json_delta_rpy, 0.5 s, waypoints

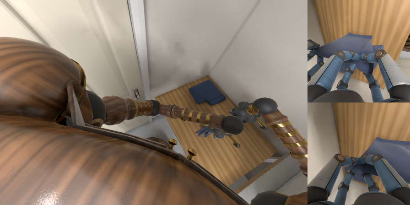R 591 -400 263, 30 -19 -93, -13 96 -24, 6, tips 0 -12 174, 11 -4 172, -5 14 174, -12 1 174. L 428 -277 265, 30 -19 -93, -94 -19 -27, 15, tips 0 16 173, 15 6 173, 0 -18 175, -15 -3 173. Base. Camera 92 24 970, 39 21 -90, 46 -89 0

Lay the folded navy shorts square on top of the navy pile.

{"right": {"position": {"x": 35.1, "y": -2.9, "z": 12.7}, "rotation": {"roll": 0.2, "pitch": -0.7, "yaw": 1.0}, "grip": 0.00, "thumb": {"thumb_x": 0.0, "thumb_y": 17.5, "thumb_z": -13.0}, "index": {"index_x": -25.6, "index_y": 3.8, "index_z": -18.5}, "middle": {"middle_x": 4.2, "middle_y": -29.0, "middle_z": -22.5}, "ring": {"ring_x": 29.4, "ring_y": -0.9, "ring_z": -22.3}}, "left": {"position": {"x": 31.9, "y": -4.7, "z": 11.6}, "rotation": {"roll": 0.4, "pitch": -0.3, "yaw": 1.0}, "grip": 0.00, "thumb": {"thumb_x": 0.0, "thumb_y": -15.2, "thumb_z": -10.4}, "index": {"index_x": -25.8, "index_y": -5.2, "index_z": -19.1}, "middle": {"middle_x": 0.2, "middle_y": 30.1, "middle_z": -20.7}, "ring": {"ring_x": 26.6, "ring_y": 2.9, "ring_z": -18.5}}, "base": {"forward": 0.1, "left": 0.1, "turn_left": 0.0}}
